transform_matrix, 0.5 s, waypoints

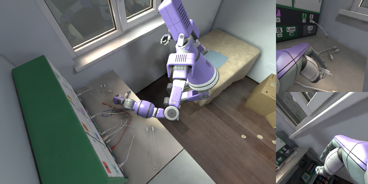R 277 -282 127, 22 91 -36, 97 -24 0, 13, tips 15 27 124, 15 66 125, 6 44 74, -10 41 66. L 523 378 54, 25 -68 -69, -94 -34 0, 0, tips 10 -38 123, 24 -55 125, 7 -45 63, -10 -43 56. Base. Camera 135 865 1006, 22 -50 -84, -95 -29 -7
right matrix: 0.087 0.971 0.225 0.277 0.345 -0.241 0.907 -0.282 0.934 -0.002 -0.356 0.127; gripper: 0.013; thumb: 0.015 0.027 0.124; index: 0.015 0.066 0.125; middle: 0.006 0.044 0.074; ring: -0.010 0.041 0.066
left matrix: 0.236 -0.939 0.250 0.523 -0.646 -0.344 -0.681 0.378 0.726 -0.001 -0.688 0.054; gripper: 0.000; thumb: 0.010 -0.038 0.123; index: 0.024 -0.055 0.125; middle: 0.007 -0.045 0.063; ring: -0.010 -0.043 0.056
base: 0.000 0.000 0.000

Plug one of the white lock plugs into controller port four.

right matrix: 0.088 0.970 0.225 0.278 0.346 -0.241 0.907 -0.282 0.934 -0.002 -0.356 0.127; gripper: 0.012; index: 0.015 0.067 0.125; middle: 0.006 0.043 0.074
left matrix: 0.478 -0.756 0.448 0.514 -0.551 -0.655 -0.517 0.411 0.684 0.000 -0.729 0.073; thumb: 0.018 -0.056 0.115; index: 0.020 -0.036 0.115; ring: -0.010 -0.042 0.056
